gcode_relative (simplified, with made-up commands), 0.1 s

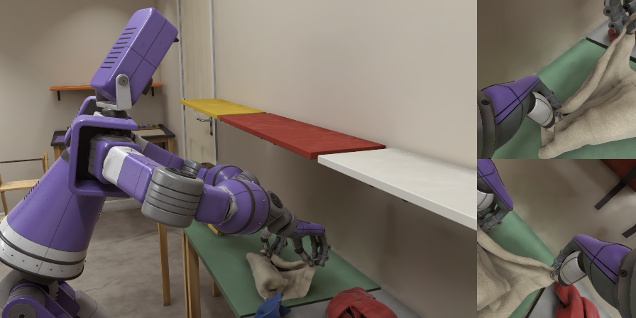R 532 -315 98, 26 -4 -97, 93 28 24, 0, tips 16 41 123, 20 55 125, 5 54 125, -12 51 122. L 501 -126 43, -13 1 -99, -99 1 13, 0, tips 15 -40 123, 21 -54 125, 4 -56 124, -13 -52 122. Base. Camera 17 -1287 605, 31 93 -22, 95 -32 -2

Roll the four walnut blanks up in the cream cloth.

T1 G91 G1 X-4.5 Y2.2 Z2.4 A0.0 B0.0 C1.0 S0.0
T2 G91 G1 X1.1 Y1.4 Z6.2 A0.3 B-1.7 C-1.3 S0.0
